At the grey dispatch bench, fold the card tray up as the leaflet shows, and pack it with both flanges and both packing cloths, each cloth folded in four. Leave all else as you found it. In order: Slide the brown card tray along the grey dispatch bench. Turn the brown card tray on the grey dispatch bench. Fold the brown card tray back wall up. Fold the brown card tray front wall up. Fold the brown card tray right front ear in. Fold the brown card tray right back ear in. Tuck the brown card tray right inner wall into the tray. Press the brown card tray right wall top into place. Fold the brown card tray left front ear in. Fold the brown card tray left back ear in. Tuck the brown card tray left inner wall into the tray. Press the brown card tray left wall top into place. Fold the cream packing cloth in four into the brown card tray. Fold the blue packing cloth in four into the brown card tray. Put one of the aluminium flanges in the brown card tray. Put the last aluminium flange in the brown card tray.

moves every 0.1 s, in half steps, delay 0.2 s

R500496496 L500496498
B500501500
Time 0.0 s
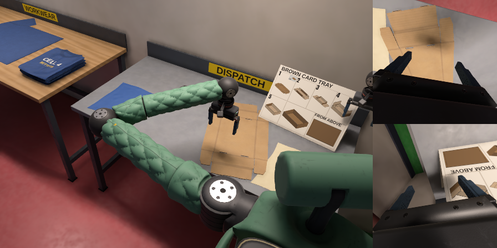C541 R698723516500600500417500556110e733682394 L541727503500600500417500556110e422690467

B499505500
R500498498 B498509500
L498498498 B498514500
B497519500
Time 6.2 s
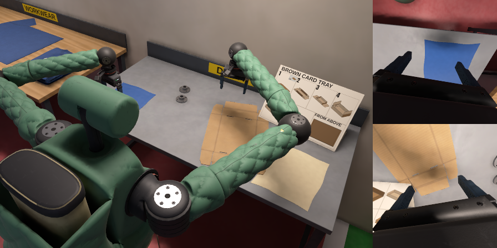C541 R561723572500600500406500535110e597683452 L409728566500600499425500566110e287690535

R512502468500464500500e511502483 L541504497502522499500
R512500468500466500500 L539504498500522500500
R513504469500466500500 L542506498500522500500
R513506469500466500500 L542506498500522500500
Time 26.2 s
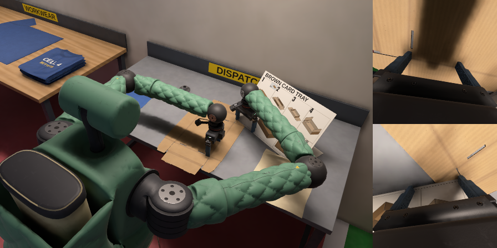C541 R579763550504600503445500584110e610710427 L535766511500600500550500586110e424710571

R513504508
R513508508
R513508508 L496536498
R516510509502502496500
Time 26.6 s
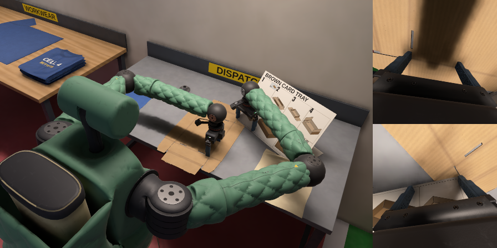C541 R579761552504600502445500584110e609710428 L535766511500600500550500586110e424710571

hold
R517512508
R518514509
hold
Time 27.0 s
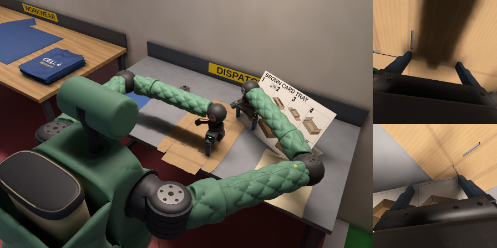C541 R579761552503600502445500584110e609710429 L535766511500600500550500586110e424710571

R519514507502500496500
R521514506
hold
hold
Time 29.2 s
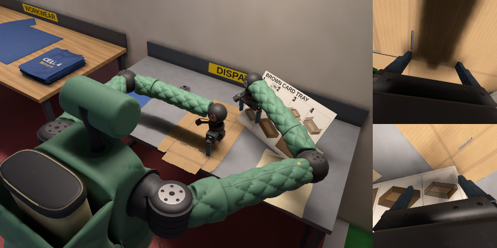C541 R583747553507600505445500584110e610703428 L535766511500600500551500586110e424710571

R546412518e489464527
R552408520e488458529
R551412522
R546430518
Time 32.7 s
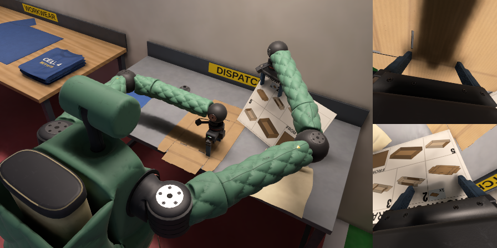C541 R606714562507600505445500584110e607687436 L535766511500600500550500586109e424710571

hold
hold
hold
hold
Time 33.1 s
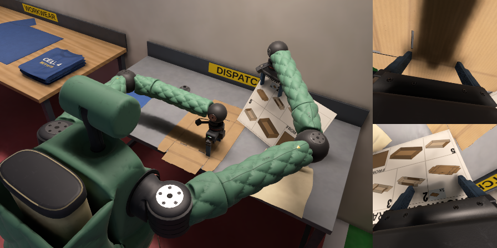C541 R606714562507600505445500584110e607687436 L535766511500600500550500586109e424710571

hold
hold
hold
hold
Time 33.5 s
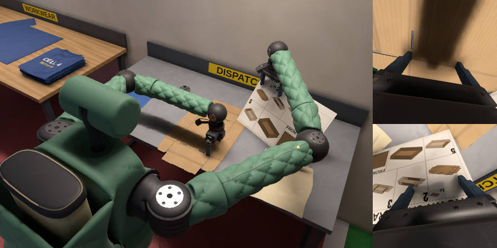C541 R606714562507600505445500584110e607687436 L535766511500600500550500586109e424710571

hold
hold
hold
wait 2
R497482499498502504500
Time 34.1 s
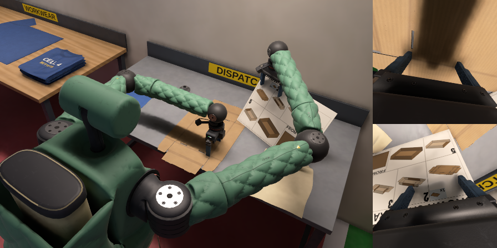C541 R606714562507600505445500584110e607687436 L535766511500600500550500586109e424710571

R493466497496502505500
R491450497494500506500
R492448498494500509500
R496448501
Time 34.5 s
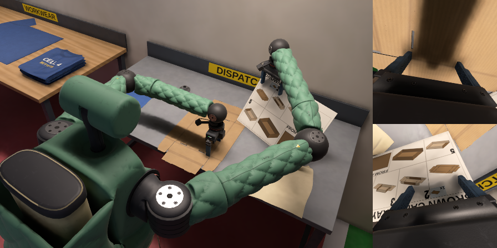C541 R605710561504600503446500584110e607685437 L535766511500600500550500586109e424710571

R502456503498500504500e485464517
R512464511e482454524
R523468520e476464533
R529480526e473482542
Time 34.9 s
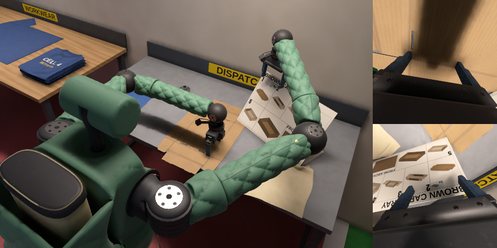C541 R605701562500600500446500584110e605679439 L535766511500600500550500586109e424710571

R532490527
R530504523
R524516518
R516526509
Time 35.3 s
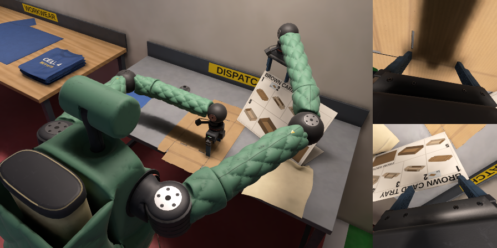C541 R612696567499600500446500584110e601673444 L535766511500600500550500586109e424710571

R504530502
R497528499
R497532499
R496534501500500500500
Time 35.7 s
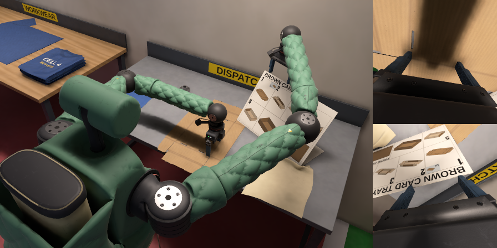C541 R615700569500600500446500584110e600675447 L535766511500600500550500586109e424710571

L495536496
hold
hold
hold
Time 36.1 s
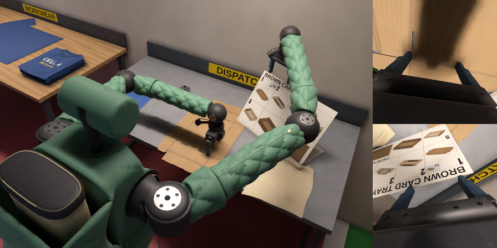C541 R615700569501600501446500584110e600675447 L535766511500600500550500586109e424710571

hold
hold
R500500500500500500500
hold
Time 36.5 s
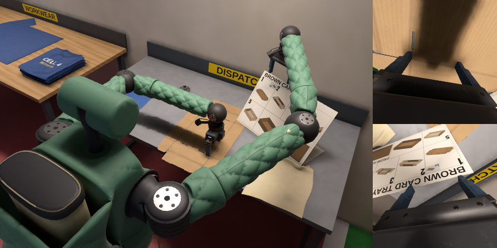C541 R615700569501600500445500584110e599675447 L535766511500600500550500586109e424710571

hold
hold
hold
hold
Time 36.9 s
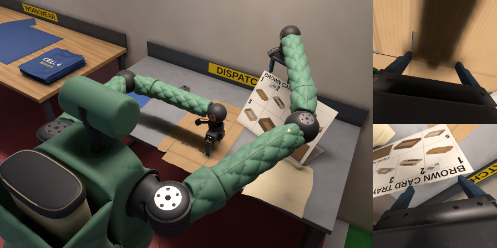C541 R616700569501600500445501584110e599675447 L535766511500600500550500586109e424710571

hold
hold
hold
hold
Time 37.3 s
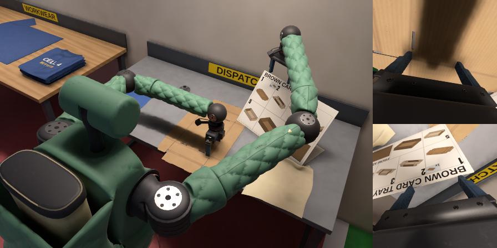C541 R616700569501600500445500584110e600675447 L535766511500600500550500586109e424710571

hold
hold
hold
hold
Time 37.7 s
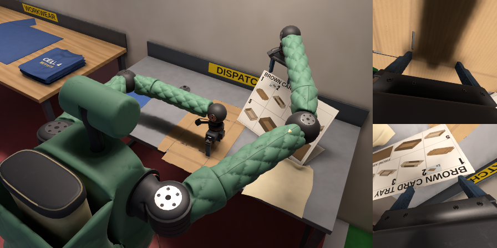C541 R616700569501600500445500584110e600675447 L535766511500600500550500586109e424710571

hold
hold
R498498501
R500492500
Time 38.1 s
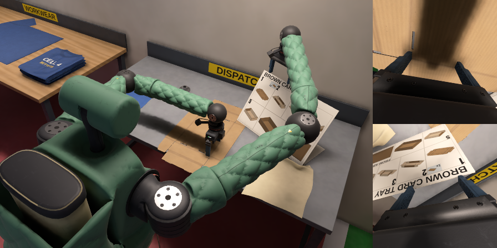C541 R616700569500600500445500584110e600675447 L535766511500600500550500586109e424710571

R501490502
R504490502
R505496504
R506500506
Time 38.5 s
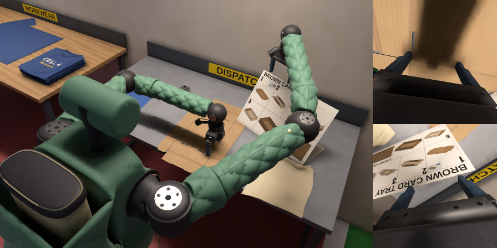C541 R616699569500600500445500584110e599675447 L535766511500600500550500586109e424710571

R505504504
R501508502
R497510499
R499498498
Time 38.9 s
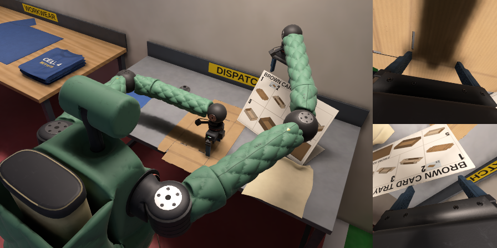C541 R618700570500600500445500584110e599675448 L535766511500600500550500586109e424710571

R497498499
R497498499
hold
hold
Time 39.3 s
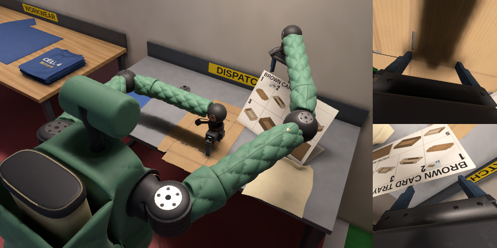C541 R618700570501600500445500584110e599675449 L535766511500600500550500586109e424710571

hold
hold
hold
hold
hold
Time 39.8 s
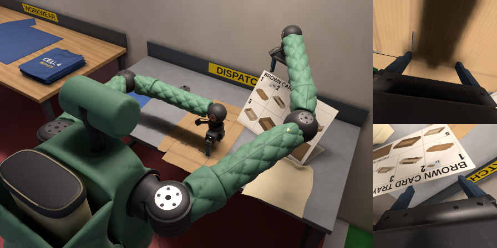C541 R618700570500600500445500584110e599675448 L535766511500600500550500586109e424710571

hold
hold
hold
hold
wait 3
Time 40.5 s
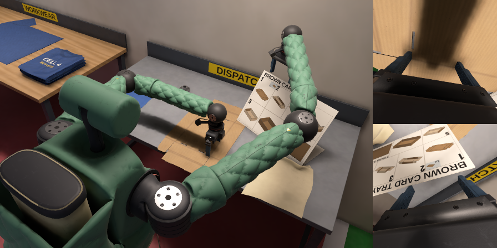C541 R618700570500600500445500584110e599675448 L535766511500600500550500586109e424710571

hold
hold
hold
hold
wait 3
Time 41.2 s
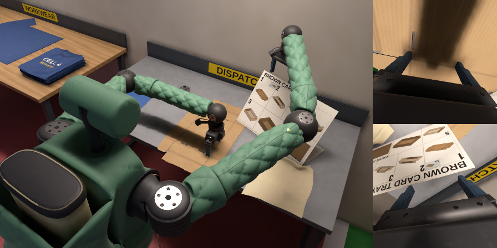C541 R618700570500600500445500584110e599675448 L535766511500600500550500586109e424710571

hold
hold
hold
hold
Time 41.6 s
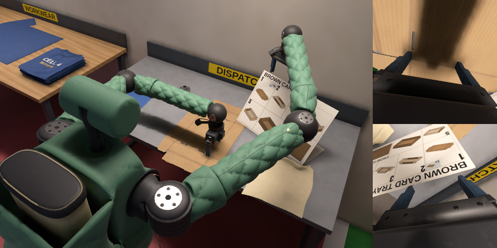C541 R618700570500600500445500584110e599675448 L535766511500600500550500586109e424710571

hold
hold
hold
hold
